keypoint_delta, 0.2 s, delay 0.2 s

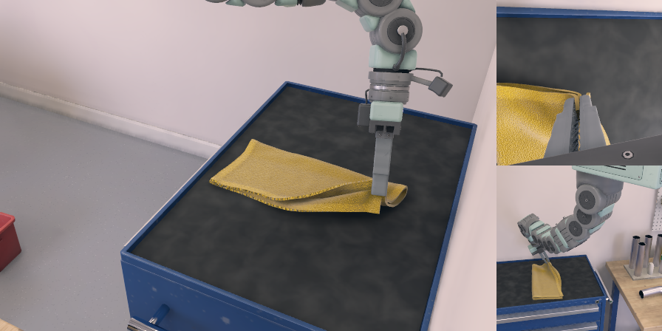R 230 530 690, -3 91 -41, -29 -40 -87, 5. Camera 1555, 1 58 82, 100 -2 0

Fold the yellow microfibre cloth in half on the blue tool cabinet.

R500491492498503512501509519
